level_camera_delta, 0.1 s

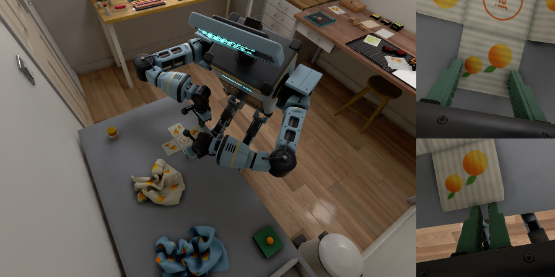R 7 882 664, 3 100 -2, -56 3 83, 10. L -31 914 511, -22 93 31, 82 1 57, 56. Base. Camera 930, 4 84 55, 100 -5 0

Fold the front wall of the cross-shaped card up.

R475484481502503503500 L503515501500503499501 B500500500
